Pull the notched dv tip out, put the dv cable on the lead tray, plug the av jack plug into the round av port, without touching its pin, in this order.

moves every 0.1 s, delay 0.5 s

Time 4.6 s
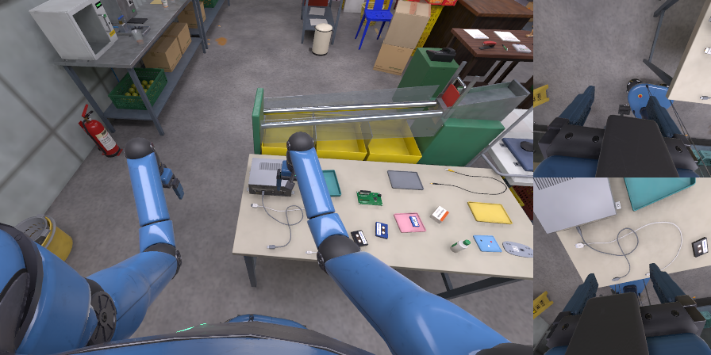C554 R526680368500600500599500486094e542636292 L410680363500600500599500485094e435646291

B519451550
B518454547
B516457544
B515460542
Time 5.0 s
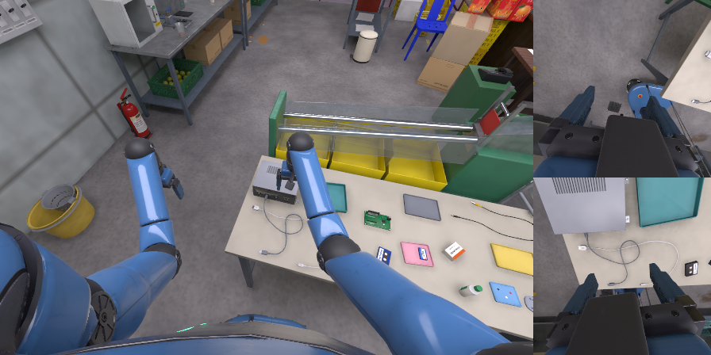C554 R526680368500600500599500486094e543636292 L411680363500600500599500485094e435646291

B514462538
B512465535
B511469531
B510473528
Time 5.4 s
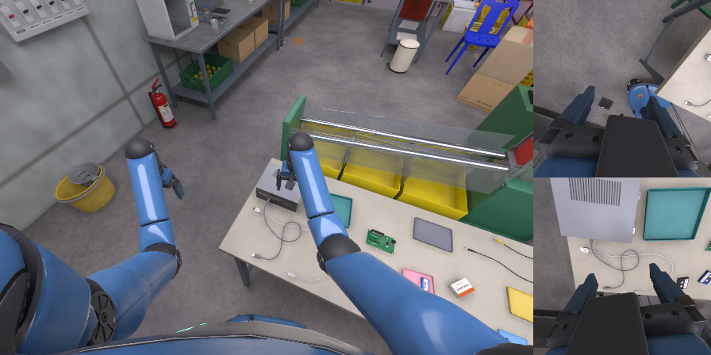C554 R526680368500600500599500486094e543636292 L411680363500600500599500485094e435646291

B509476524
B507479521
B506483517
B504487514
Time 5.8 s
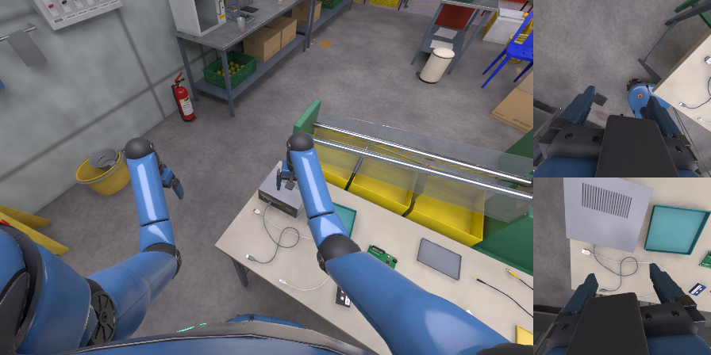C554 R526681368500600500599500486094e542636291 L411680363500600500599500485094e435646291

B503490510
B502494506
hold
hold
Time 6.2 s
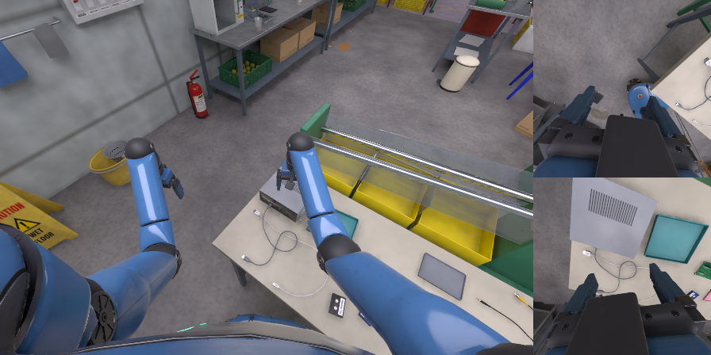C554 R526681368500600500599500486094e543636291 L411680363500600500599500485094e435646291

hold
R496500500500502500500 L505500503500501500500
R493501500500505500500 L512499507500503500500
R488503501500508500500 L522499514500506500500
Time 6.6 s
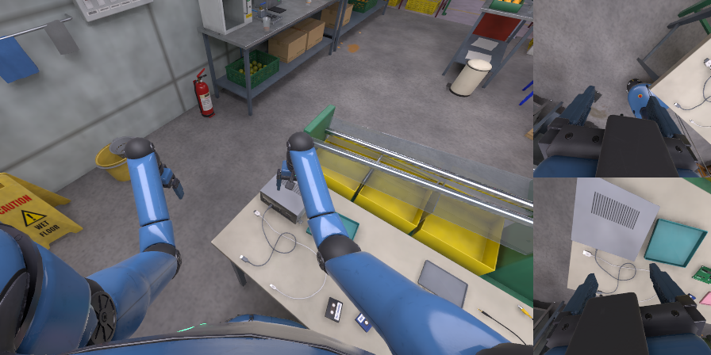C554 R526680368500600500599500486094e542636292 L411680363500600500599500485094e435646291

R482504502500511500500 L530499520500508500500
R477505502500515500500 L537500525500510500500
R474505502500517500500 L542500529500511500500
R472505503500517500500 L544499530500511500500
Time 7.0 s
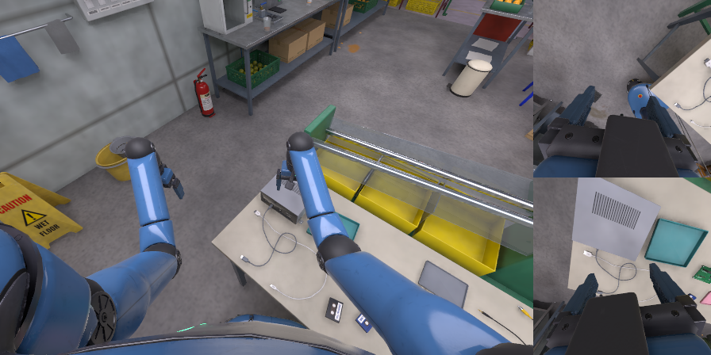C554 R525681368500600500599500484094e543636291 L412681364500600500599500485094e436646291

R472505502500517500500 L545499529500512500500
R476505502501516500500 L545499529501512499500
R480504501501513500500 L545499530501512499500
R485502501500509501500 L545499529500512500500
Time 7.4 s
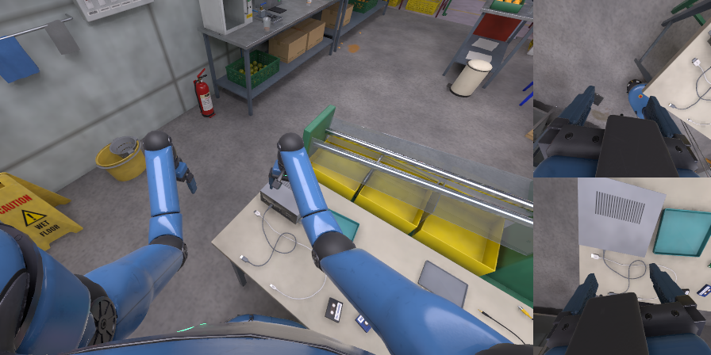C554 R517682369500600500595500468094e539634293 L424680372500600500596500474094e439644297

R491501501500506501500 L544499529500511500500
R496501500 L539499526501510499500
L533498522501509499500
L523499516501506500500
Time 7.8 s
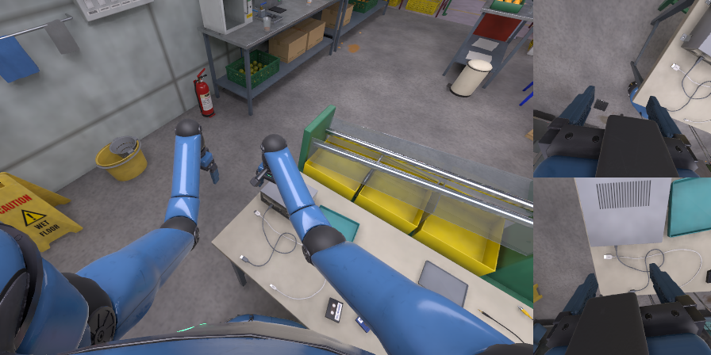C554 R506685370501600500583499445094e533631295 L444680385500600500590500457094e447638307

L515499510501504500500
L507499504
hold
hold
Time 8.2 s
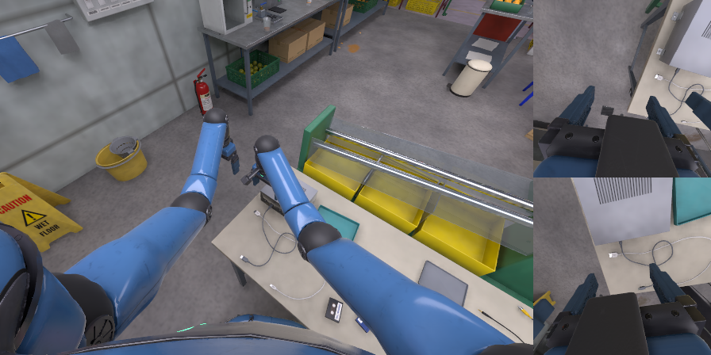C554 R501686371500600500577500437094e531629296 L463680397500600499581500442094e455627318

hold
hold
R500501500 L500502500
R500506500e500506500 L500507500e500506501
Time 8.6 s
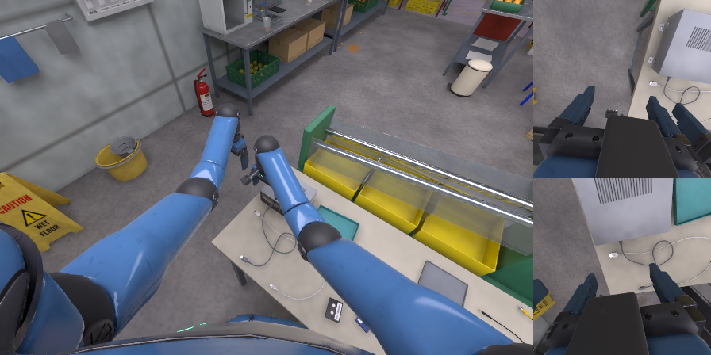C554 R501686371500600500577500437094e531629296 L470680402500600500577500436094e459620323

R500513500e500515500 L500513500e500514501
R500520499e500520500 L500519499e500520500
R500525500e500520500 L500524500e500519500
R500525500e500519500 L500525500e500519501
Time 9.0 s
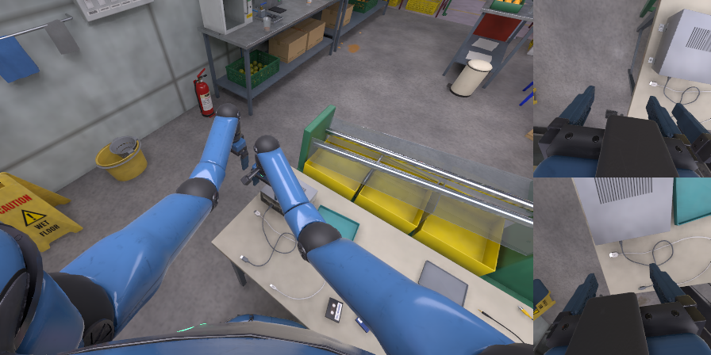C554 R501686371500600500577500437094e531629296 L470680402500600500577500437094e459621323

R500521500e500519500 L500521500e500519501
R500517500e500519500 L500517500e500519500
R500517499e500519500 L500517499e500519500
R500517499e500519500 L500518499e500519500
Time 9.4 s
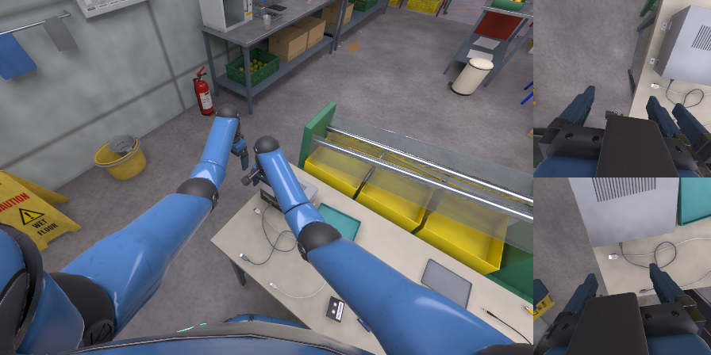C554 R501687371500600500577500437094e531628296 L470681402500600500577500437094e459620323

R500518500e500519500 L500518499e500519501
R500518500e500519500 L500517500e500519501
R500519500e500519500 L500518500e500519501
R500518500e500519500 L500518500e500519501
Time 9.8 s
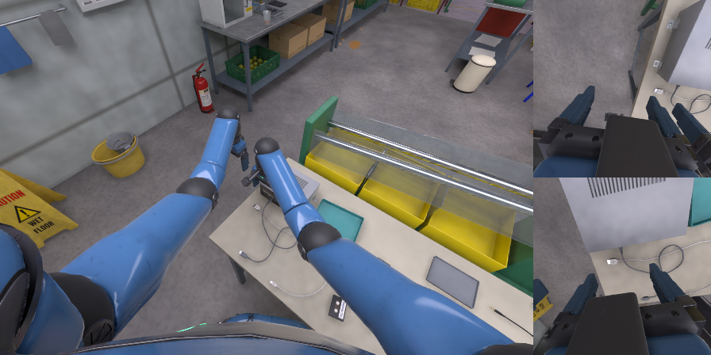C554 R501688371500600500578500437094e531628296 L470682402500600500577500437094e459619323

R500516500e500520500 L500517500e500519501
R500512500e500520500 L500512500e500519500
R500506499e500512500 L500506499e500512500
hold
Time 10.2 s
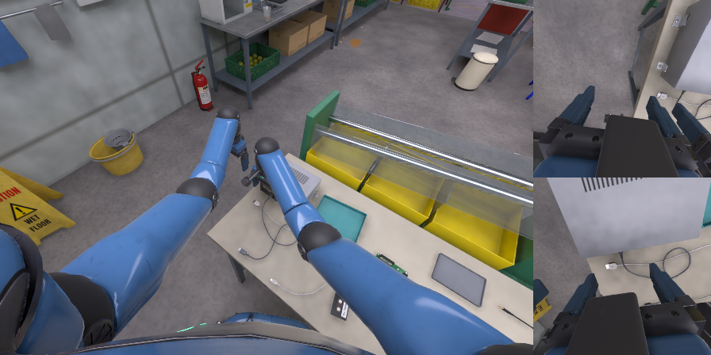C554 R501688371500600500578500437094e531628296 L470682402500600500577500437094e459620323

hold
hold
hold
R501503502500500500460
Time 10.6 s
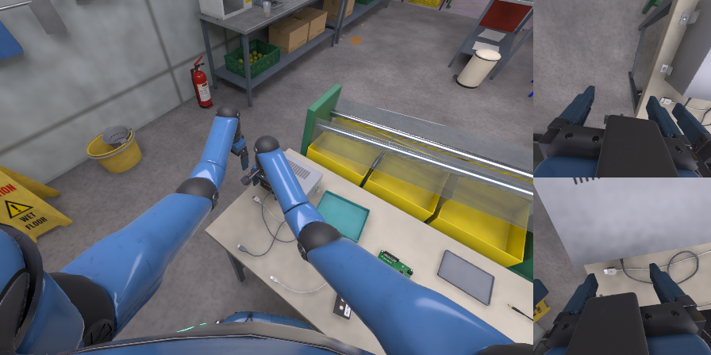C554 R501686371500600500578500437094e531628296 L470680402500600500577500437094e459620323

R503506503500500500460
R505509504500500500460 L500500500
R505513505
R505516506500501500460
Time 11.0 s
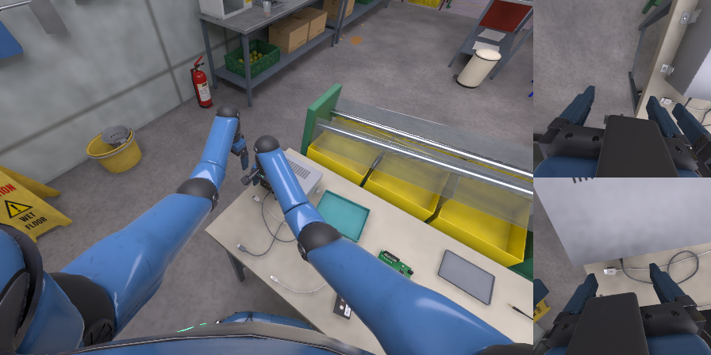C554 R501686371500600500578500437094e531629296 L470680402500600500577500437094e459621323

R505516505500501500460
R504513503500500500467
R502510501500499500460
R500507500501500500468
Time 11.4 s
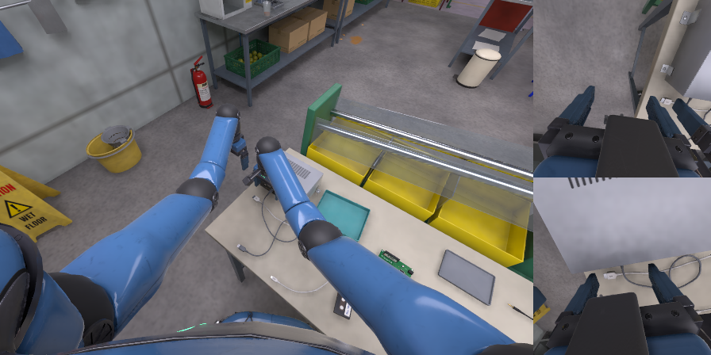C554 R503689372500600500578500437083e531628297 L470680402500600500577500437094e459621323

R500504500
R500503500500500500500
hold
hold
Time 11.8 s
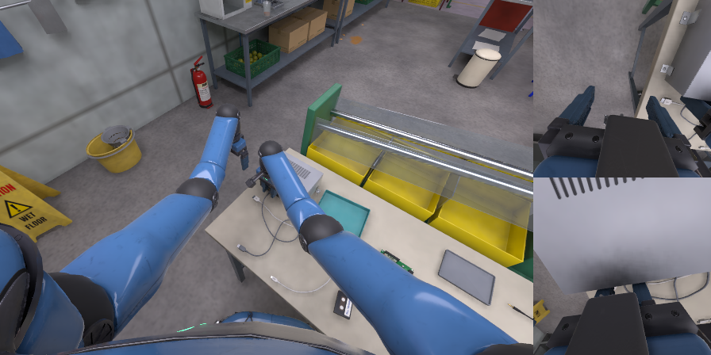C554 R504695374500600499577500436025e532626300 L470680402500600500577500437094e459621323

hold
hold
hold
R500503499
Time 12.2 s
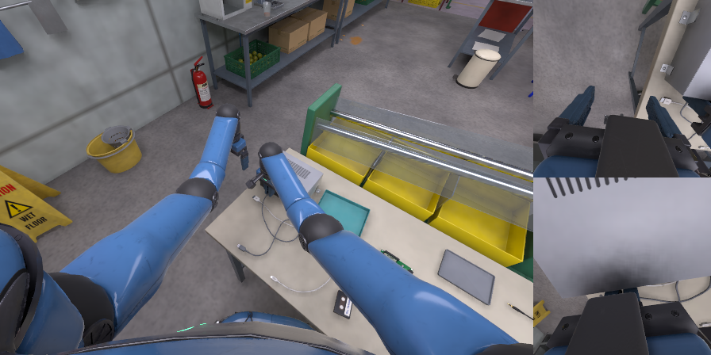C554 R504696375500600500577500436009e532625301 L470680402500600500577500437094e459621323

R499503498
R497503496
R495503493
R493503490
R491503487
R492506488
R494506493
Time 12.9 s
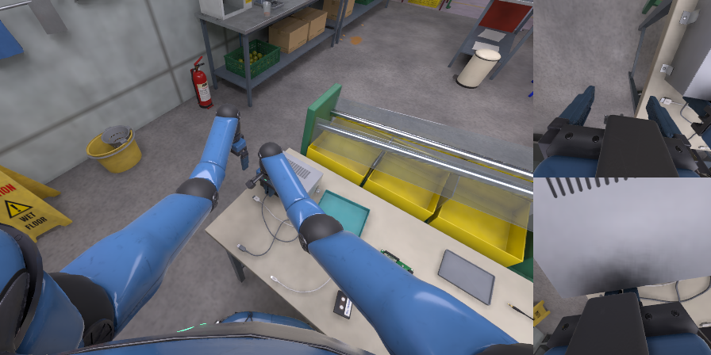C554 R504696374500600500577500436009e531626300 L470680402500600500577500437094e459621323

R497507496
R498508498
R499507499
R499505499
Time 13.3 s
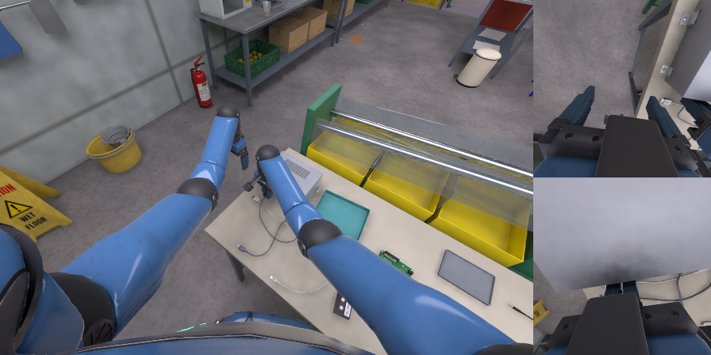C554 R502697371500600500577500436009e531628297 L470680402500600500577500437094e459621323

hold
hold
hold
hold
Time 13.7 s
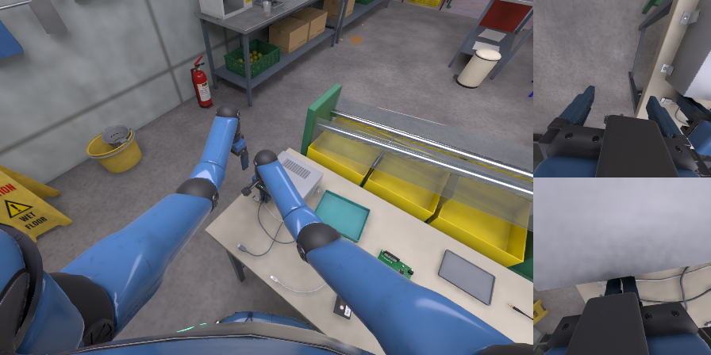C554 R500701369500600500577500436009e530629296 L470680402500600500577500437094e459621323

R501500500500500500510
hold
hold
hold
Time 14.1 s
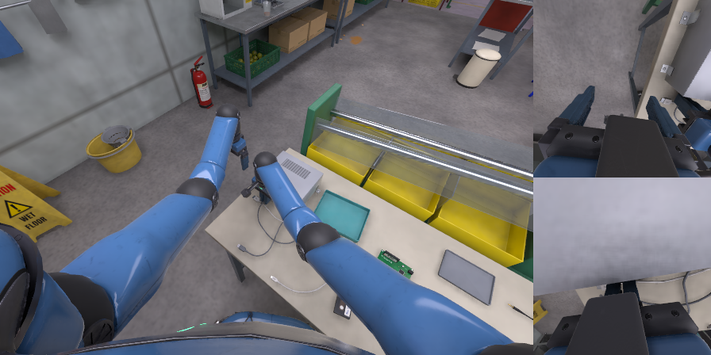C554 R500702369500600500577500436009e530629296 L470680402500600500577500437094e459621323

hold
hold
hold
hold
R499498500
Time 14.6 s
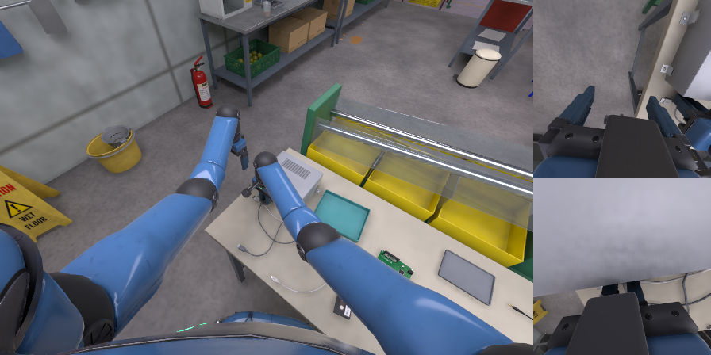C554 R500702369500600500577500436019e530629296 L470680402500600500577500437094e459621323

R499495499
R500491497500501500500
R501488492500502500500
R502487485500506500533
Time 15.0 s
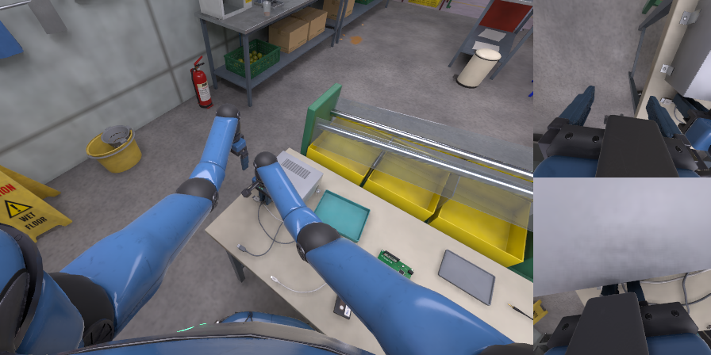C554 R500702369500600500577500436019e530629296 L470680402500600500577500437094e459621323

R503488475500510500500
R505490465500514500500
R507494456500518500500
R508497451499520500500
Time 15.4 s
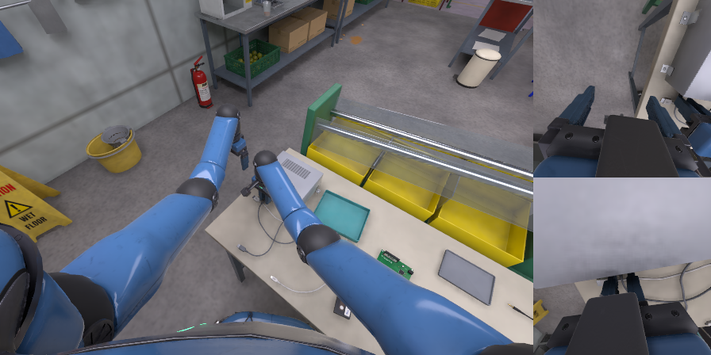C554 R500698367500600500576500435019e531631294 L470680402500600500577500437094e459621323

R509498450499521500500
R508498453499520499500
R507499458499518499500
R505500468499514500500
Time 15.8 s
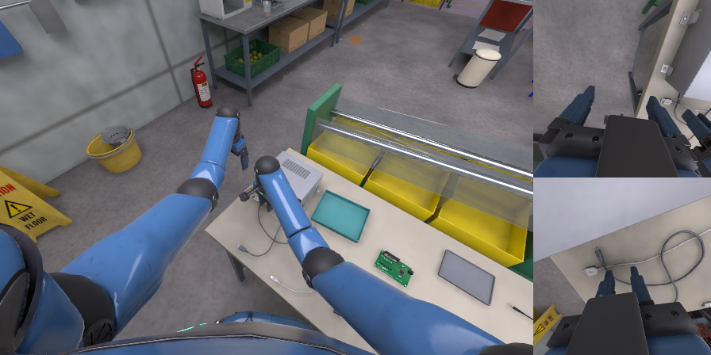C554 R502694356500600501564501423038e534639285 L470680402500600500577500437094e459621323

R504500478499509500500
R502500487500505500500
R501500495500502500500
hold
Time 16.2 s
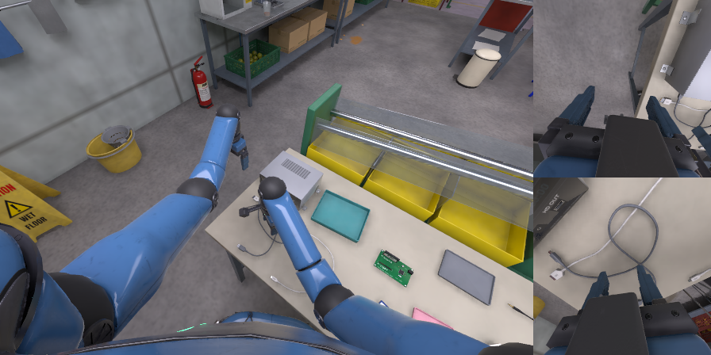C554 R505693335500600500539500408052e540650267 L470680402500600500577500437094e459621323

hold
hold
R501503500
R501507501
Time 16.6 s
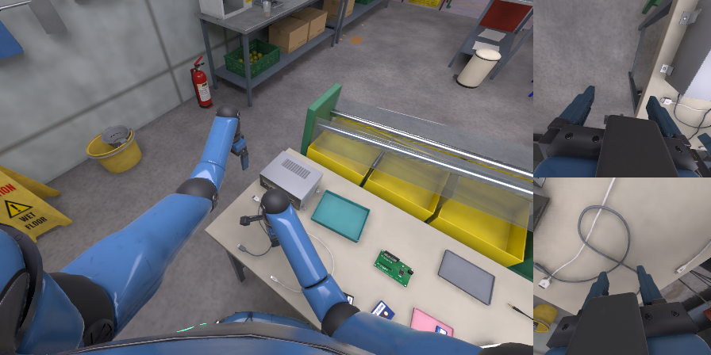C554 R506693327500600500527500404052e543653258 L470680402500600500577500437094e459621323

R502512502
R503516502
R503518502
R502517502500500500460
R501512501500500500460
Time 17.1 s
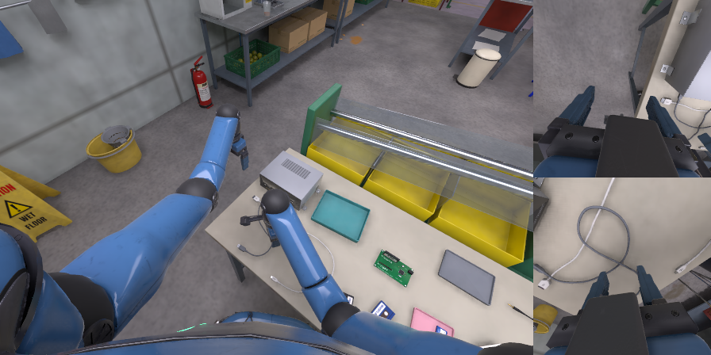C554 R507694327500600500527500404052e543653258 L470680402500600500577500437094e459621323

R501507500500500500460
R500503500500500500460
R500502500500500500490
R500502499500500500492
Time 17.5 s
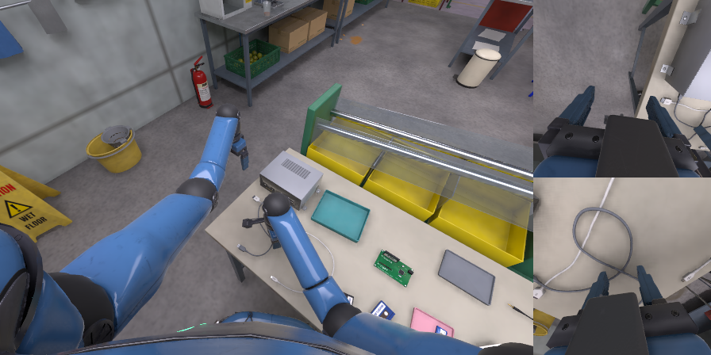C554 R508700328500600500527500404052e544653257 L470680402500600500577500437094e459621323

R501502499500500500495
hold
hold
hold
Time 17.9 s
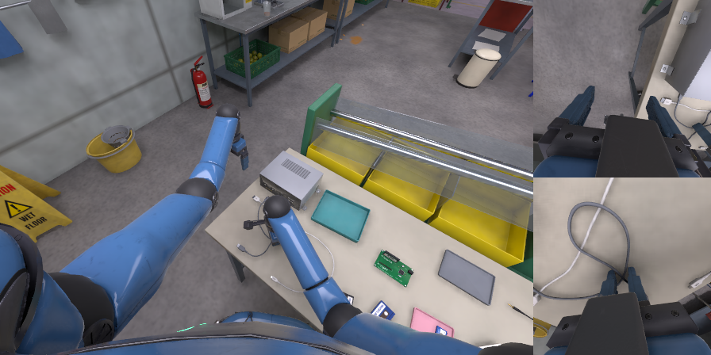C554 R508704328500600500527500404009e544653258 L470680402500600500577500437094e459621323

hold
hold
hold
R499496501501497500500
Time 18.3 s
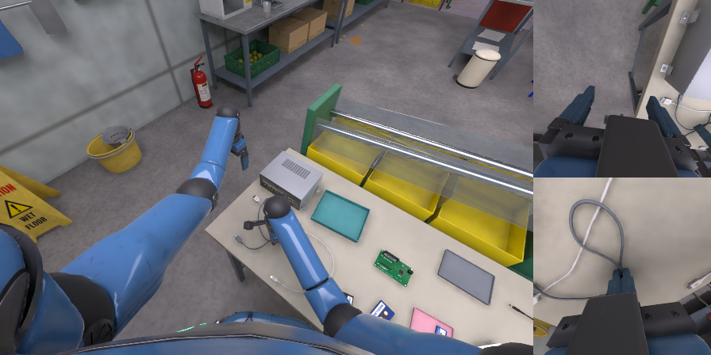C554 R508704328500600500527500404004e544653258 L470680402500600500577500437094e459621323

R500489501502493501500
R500478500505488502500
R500468500507483502500
R500460500510478502500
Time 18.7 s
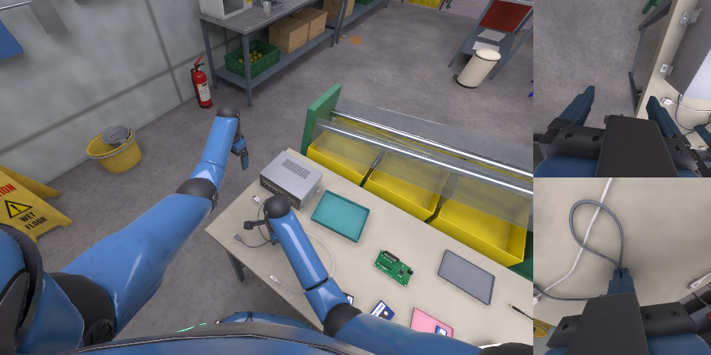C554 R508704328500600500527500404003e544653258 L470680402500600500577500437094e459621323

R499455500513476503500
R499453500514475502500
R500453501515474501500
R504453504517475499500
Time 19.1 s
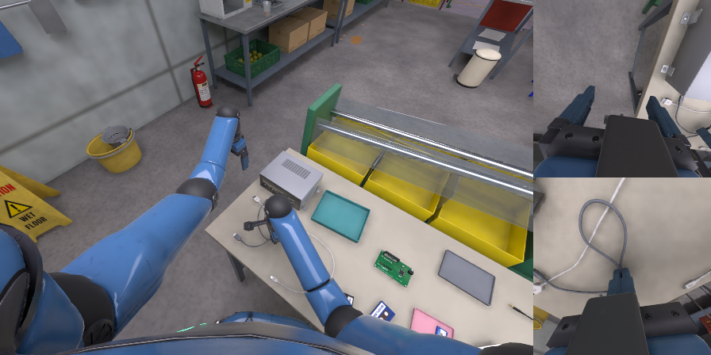C554 R508699328498600504537504407003e545654255 L470680402500600500577500437094e459621322

R510453506518476497500
R520453511518477494500
R531455517518478491500
R542461523517479487500
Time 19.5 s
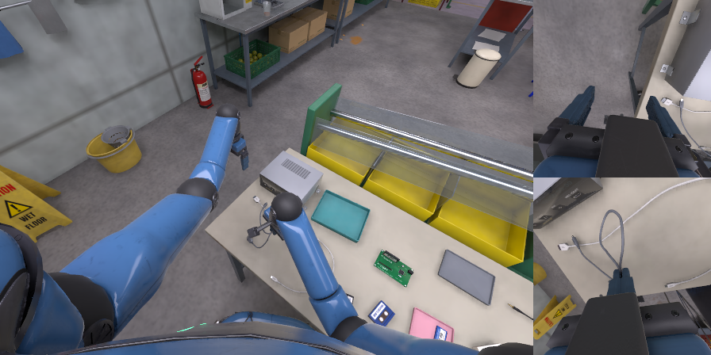C554 R508680328491598520566521428003e547655252 L470680402500600500577500437094e459621323

R551470526515480483500
R555481528511481480500
R556490529507481478500
R556498529504481476500
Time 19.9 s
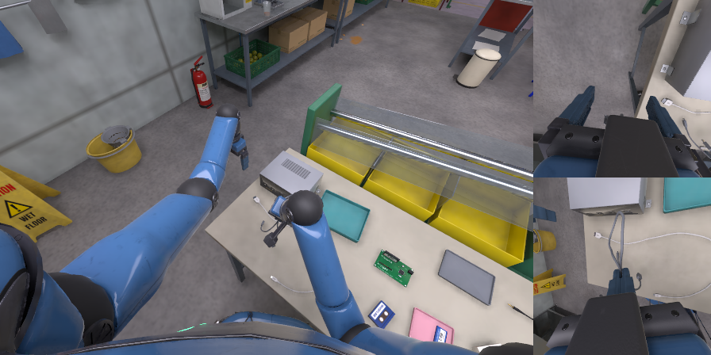C554 R513659331484590540588532464003e548655250 L470680402500600500577500437094e459621323

R556502528503482476500
R550503525501484478500
R542503521499486481500
R531502516499490486500
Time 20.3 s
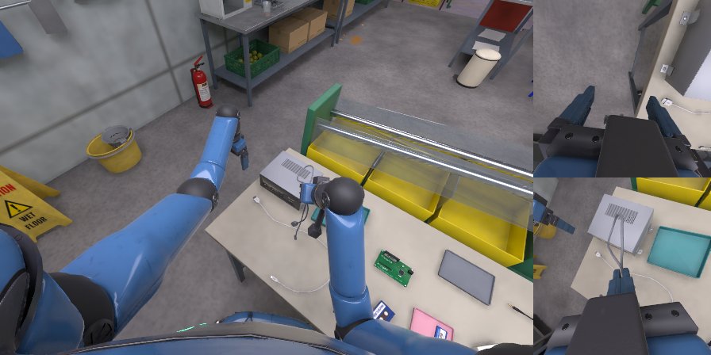C554 R534645342489583555599513500003e551654255 L470680402500600500577500437094e459621323

R520502510499495490500
R509501504500498495500
R502500501
hold
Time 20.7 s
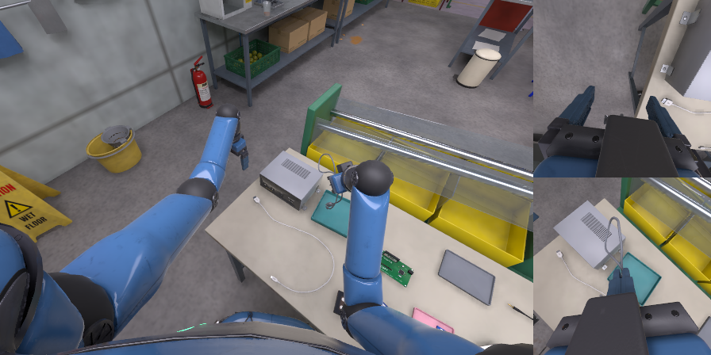C554 R557645353502582557594480527003e555653263 L470680402500600500577500437094e459621323

hold
hold
hold
hold
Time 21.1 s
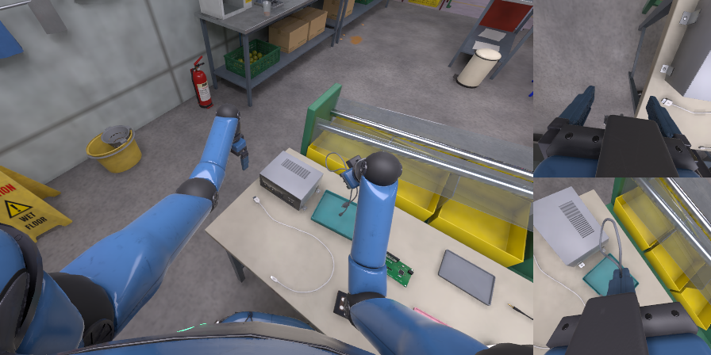C554 R567646358508582556587466537003e557651266 L470680402500600500577500437094e459621323

hold
hold
R501503498498499499500
R501508496497498499500
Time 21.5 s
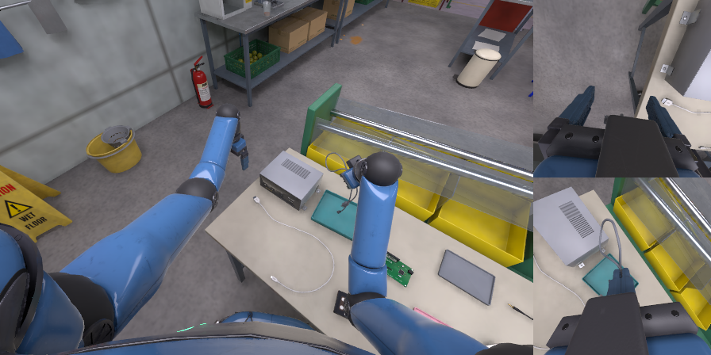C554 R567646358508582556587466537003e557651266 L470680402500600500577500437094e459621323

R502514493495497499500
R503519490493495498500
R504523489492493497500
R506527488491492497500
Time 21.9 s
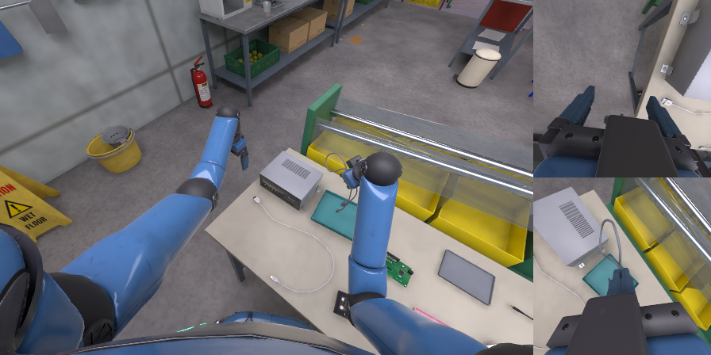C554 R567646358508582556587466537003e558651266 L470680402500600500577500437094e459621323

R508528488490491497500
R511528490490490497500
R513527492490489497500
R514527494491488497500
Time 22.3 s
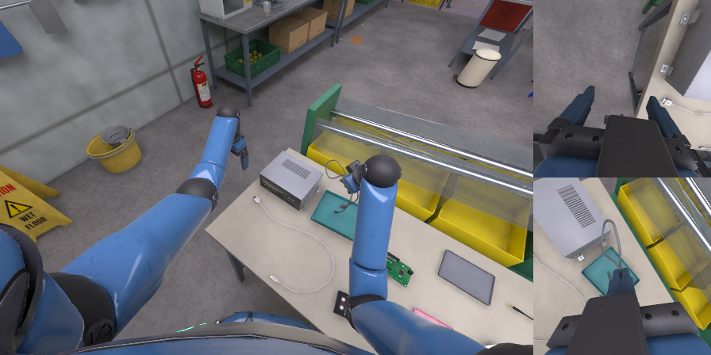C554 R568652356508586550584467543003e558652264 L470680402500600500577500437094e459621323

R515526497491487497500
R516526500491486497500
R515526503491486497500
R513526505492486497500
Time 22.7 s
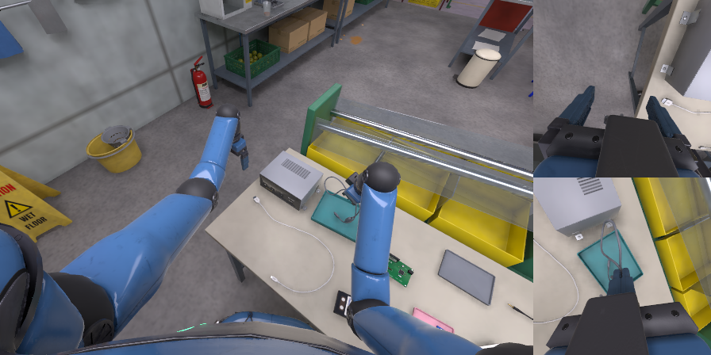C554 R571664351506592538575471559003e559653262 L470680402500600500577500437094e459621323

R510525507492486498500
R508524508492486499500
R505523508493486499500
R502522507494487499500
